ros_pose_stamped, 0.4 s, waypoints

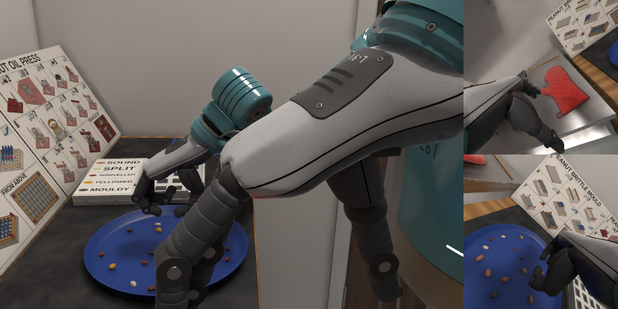R 492 -169 66, 5 -1 -100, 97 -23 5, 8, tips 18 30 106, 18 63 108, 6 44 74. L 446 244 237, 0 0 -100, -100 0 0, 96, tips 15 12 123, 21 -106 124, 4 -106 125. Base. Camera 517 422 391, -20 -92 -35, -98 21 0
right_pose: {position: {x: 0.4920, y: -0.1691, z: 0.0661}, orientation: {x: 0.785, y: 0.619, z: 0.016, w: 0.020}}
right_gripper: {position: 0.0082}
right_thumb: {thumb_x: 0.0181, thumb_y: 0.0303, thumb_z: 0.1062}
right_index: {index_x: 0.0178, index_y: 0.0634, index_z: 0.1079}
right_middle: {middle_x: 0.0063, middle_y: 0.0436, middle_z: 0.0745}
left_pose: {position: {x: 0.4461, y: 0.2438, z: 0.2368}, orientation: {x: 0.707, y: -0.707, z: 0.001, w: 0.000}}
left_gripper: {position: 0.0960}
left_thumb: {thumb_x: 0.0152, thumb_y: 0.0120, thumb_z: 0.1231}
left_index: {index_x: 0.0212, index_y: -0.1057, index_z: 0.1242}
left_middle: {middle_x: 0.0041, middle_y: -0.1062, middle_z: 0.1253}
base: {forward: 0.0000, left: 0.0000, turn_left: 0.000}

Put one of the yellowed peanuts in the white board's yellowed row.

right_pose: {position: {x: 0.4939, y: -0.1654, z: 0.0085}, orientation: {x: 0.793, y: 0.608, z: 0.018, w: 0.023}}
right_thumb: {thumb_x: 0.0182, thumb_y: 0.0302, thumb_z: 0.1062}
right_index: {index_x: 0.0179, index_y: 0.0631, index_z: 0.1073}
right_middle: {middle_x: 0.0062, middle_y: 0.0442, middle_z: 0.0742}
left_pose: {position: {x: 0.4460, y: 0.2437, z: 0.2368}, orientation: {x: 0.707, y: -0.707, z: 0.001, w: 0.000}}
base: {forward: -0.0002, left: -0.0002, turn_left: 0.000}
